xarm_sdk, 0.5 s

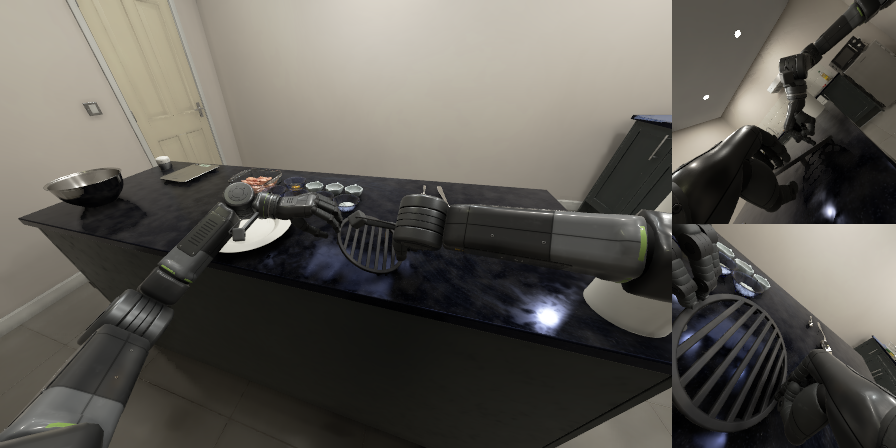R 578 14 923, 11 1 -99, 99 -1 11, 0, tips 21 44 80, 18 44 123, 6 43 75, -10 40 66, -22 39 60. L 573 190 973, 26 -62 -74, -2 76 -65, 28, tips 15 -25 124, 21 -68 125, 4 -69 125, -12 -69 122, -28 -71 109. Camera 153 28 1297, 78 27 -56, 30 -95 -4
right.set_servo_cartesian([578.0, 14.2, 922.8, 173.6, -0.4, 89.6])
right.set_gripper_position(0)
right.move_thumb(21.3, 43.6, 80.5)
right.move_index(17.8, 44.5, 123.2)
right.move_middle(6.0, 43.4, 74.8)
right.move_ring(-10.1, 40.2, 66.0)
right.move_little(-22.3, 39.1, 59.5)
left.set_servo_cartesian([572.5, 189.7, 972.7, -138.5, 10.9, -169.1])
left.set_gripper_position(249)
left.move_thumb(15.1, -25.1, 124.1)
left.move_index(20.9, -67.7, 125.4)
left.move_middle(4.1, -68.7, 125.2)
left.move_ring(-12.4, -69.0, 121.6)
left.move_little(-27.6, -71.2, 109.3)

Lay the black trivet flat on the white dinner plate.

right.set_servo_cartesian([574.5, 15.7, 905.1, 174.8, -0.1, 89.7])
right.move_thumb(21.8, 45.0, 80.7)
right.move_index(16.8, 49.5, 125.2)
right.move_middle(5.9, 43.3, 75.4)
right.move_ring(-9.9, 40.2, 66.8)
left.set_servo_cartesian([580.8, 160.1, 962.7, -138.4, 10.8, -169.0])
left.set_gripper_position(136)
left.move_thumb(16.3, -37.6, 121.1)
left.move_index(20.9, -61.1, 123.4)
left.move_middle(4.2, -64.5, 124.0)
left.move_ring(-12.4, -64.0, 121.6)
left.move_little(-27.7, -66.2, 109.3)
